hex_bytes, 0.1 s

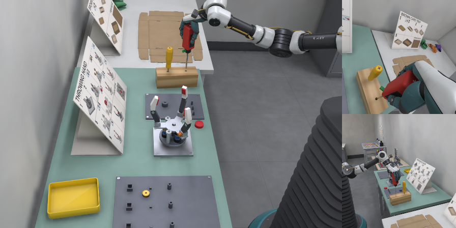R 119 770 1382, -3 100 -1, -71 -1 71, 35, tips 20 22 124, 21 73 126, 4 71 125, -13 67 121, -27 68 109. Base. Camera 1013, 4 66 75, 100 -6 0

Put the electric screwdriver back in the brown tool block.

807800800800800800CA6800800800800800800800800800800800800800800800800800800
